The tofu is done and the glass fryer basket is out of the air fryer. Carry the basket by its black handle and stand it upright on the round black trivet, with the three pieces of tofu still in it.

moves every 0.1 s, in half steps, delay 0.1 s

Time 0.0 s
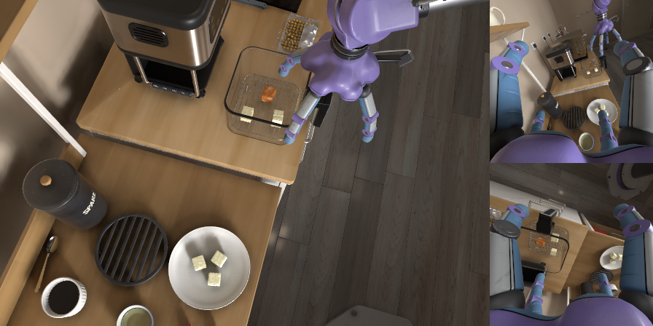C569 R546679352500600500432500427195t500390679i609500679m500609679r391500679 L457642232521513597590458487196t500610679i610500679m500390679r390500679

hold
R497506504502502500500
R495514507506504503500
R489528512513508507500
R486540518519512510500
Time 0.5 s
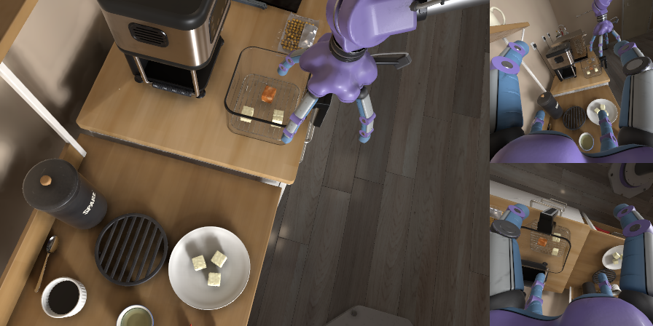C569 R545681353498600503430501429195t500390679i609500679m500609679r391500679 L457642232521513597590458487196t500610679i610500679m500390679r390500679

R478548518520512514500
R472552519521512518500
R467550514520510522500
R462544507519508526500
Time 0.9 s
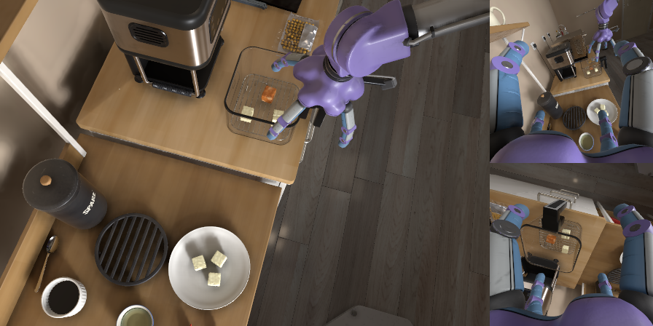C569 R540692358489598518424503436195t500390679i609500679m500609679r391500679 L457642232521513597590458487196t500610679i610500679m500390679r390500679

R454526505517506530500
R445506512514504535500
R437488512511502537500
R433478511511500539500
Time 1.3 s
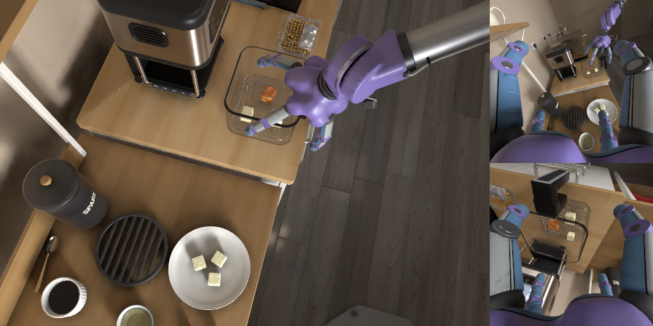C569 R529695360469590529421493439195t500390679i609500679m500609679r391500679 L457642232521513597590457487196t500610679i610500679m500390679r390500679

R430472503509496538500
R434470495505494540500
R436468484501490539500
R438466472497486536500
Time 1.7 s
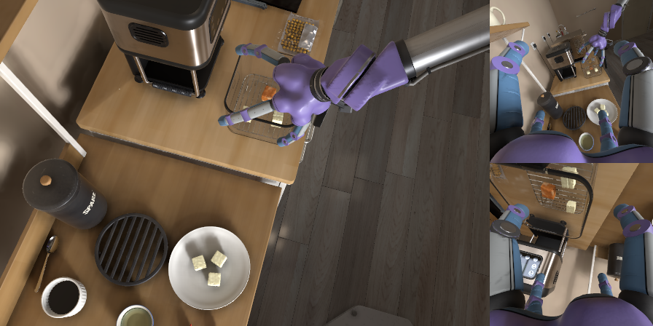C569 R514689360445577532427475436195t500390679i609500679m500609679r391500679 L457642232521513597590457487196t500610679i610500679m500390679r390500679

R444468463496484534500
R450470454492480531500
R458474443489478526500
R465478436485476524500
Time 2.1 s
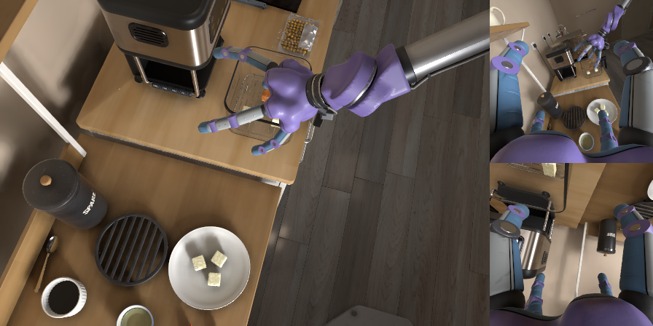C569 R502682351426564521443457430195t500390679i609500679m500609679r391500679 L457642232521513597590457487196t500610679i610500679m500390679r390500679

R475484430480476519500
R486490426471478511500
R492490425466482506500
R496486428466482506500
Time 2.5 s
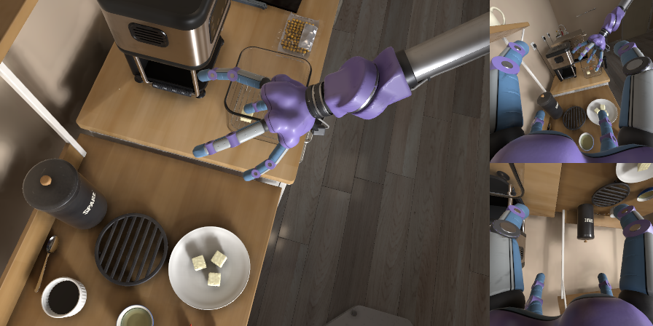C569 R497679333418557496461438432195t500390679i609500679m500609679r391500679 L457642232521513597590457487196t500610679i610500679m500390679r390500679

R497482430466482508500
R501478433464484505500
R503474433464484505500
R507470434466482506500
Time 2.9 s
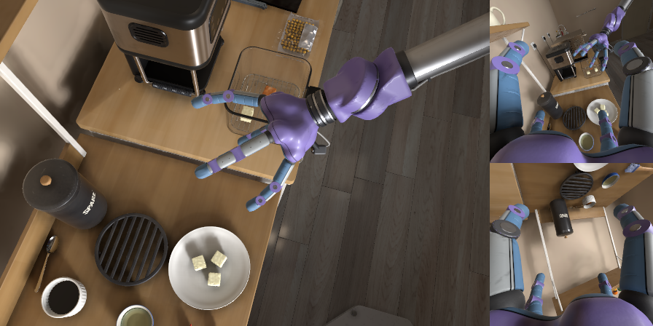C569 R497675319417551475469423444195t500390679i609500679m500609679r391500679 L457642232521513597590457487196t500610679i610500679m500390679r390500679

R511470445471480505500
R513474456479478502500
R518484469490478500500
R522496482496478497500
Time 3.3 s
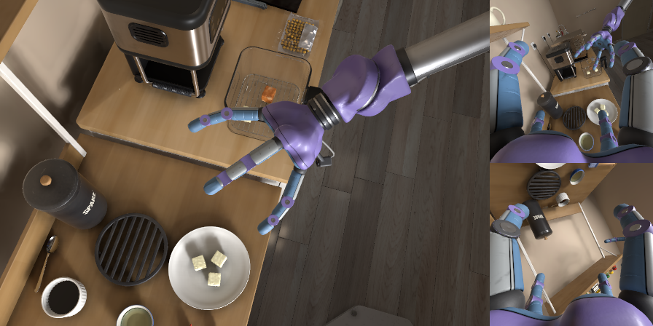C569 R499669307422543455478413455195t500390679i609500679m500609679r391500679 L457642232521513597590457487196t500610679i610500679m500390679r390500679

R524504490501478494500
R526510493504480491500
R531516496507482487500
R534522503507484485500
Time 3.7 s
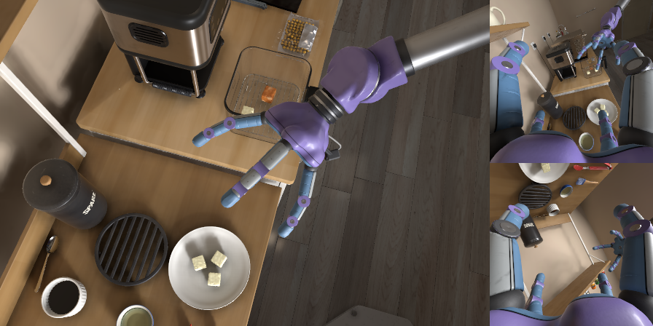C569 R505671305431547445481415451195t500390679i609500679m500609679r391500679 L457642232521513597590457487196t500610679i610500679m500390679r390500679

R535526509509484483500
R538530513510486480500
R541532522512488478500
R541536528515490476500
